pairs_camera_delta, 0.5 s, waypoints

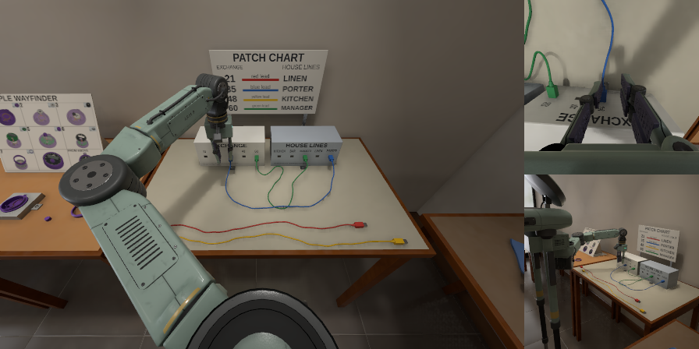R -141 -70 712, 0 71 71, -99 7 -7, 30. Base. Head 0 45. Camera 551, 0 -71 -70

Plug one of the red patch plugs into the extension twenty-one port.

position x=-95 y=+62 z=-69 rotation rx=-0.4 ry=-22.3 rz=-22.3 | base forward=+0 left=+0 turn_left=+0.0
